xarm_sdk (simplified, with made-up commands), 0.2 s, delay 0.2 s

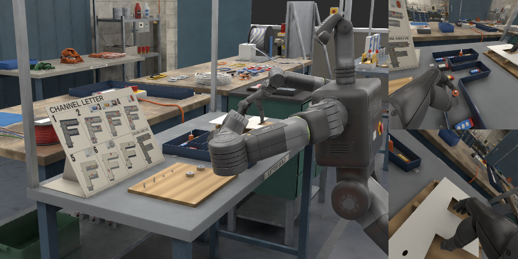R 515 -382 49, 0 1 -100, 100 -1 0, 86, tips 15 -4 124, 21 98 125, 4 97 125, -12 98 122, -28 98 106. L 433 63 39, -4 -64 -76, -100 6 0, 5, tips 15 -33 124, 16 -60 125, 7 -45 63, -10 -43 56, -22 -42 51. Base. Camera -293 1635 566, 46 -85 -25, -88 -48 1
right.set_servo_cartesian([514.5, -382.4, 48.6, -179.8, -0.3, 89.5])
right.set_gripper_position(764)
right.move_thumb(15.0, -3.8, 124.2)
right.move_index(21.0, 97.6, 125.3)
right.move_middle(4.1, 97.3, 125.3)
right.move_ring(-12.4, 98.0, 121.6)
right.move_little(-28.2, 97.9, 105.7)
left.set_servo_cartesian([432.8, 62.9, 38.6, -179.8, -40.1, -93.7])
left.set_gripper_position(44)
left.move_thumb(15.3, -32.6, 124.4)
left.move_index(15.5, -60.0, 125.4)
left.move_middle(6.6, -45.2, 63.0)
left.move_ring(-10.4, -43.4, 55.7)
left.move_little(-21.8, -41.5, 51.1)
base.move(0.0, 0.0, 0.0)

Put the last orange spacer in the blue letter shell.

right.set_servo_cartesian([515.1, -382.4, 35.5, -180.1, 0.0, 89.5])
right.set_gripper_position(766)
right.move_thumb(15.2, -4.1, 123.9)
right.move_index(20.9, 97.4, 124.9)
right.move_middle(4.1, 97.0, 125.3)
right.move_ring(-12.5, 98.4, 121.7)
right.move_little(-28.2, 97.8, 105.7)
left.set_servo_cartesian([432.8, 62.7, 26.7, -179.8, -40.0, -93.6])
left.set_gripper_position(0)
left.move_thumb(16.2, -44.2, 121.2)
left.move_index(17.6, -49.8, 122.0)
left.move_middle(6.5, -45.2, 62.9)
left.move_ring(-10.2, -42.9, 55.8)
left.move_little(-21.3, -41.2, 51.7)
